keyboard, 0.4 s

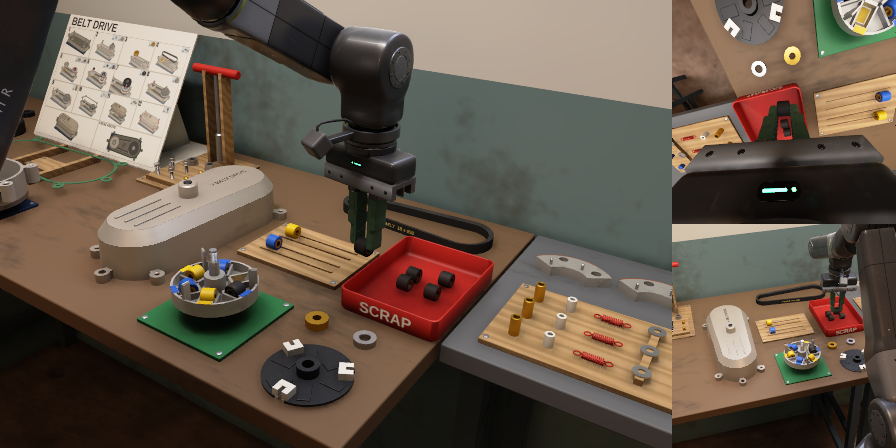R 47 378 750, 0 100 0, -73 0 69, 17. Camera 497, 1 43 90, 100 -2 0

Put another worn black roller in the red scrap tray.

> d65 f57 s3 q8 x17
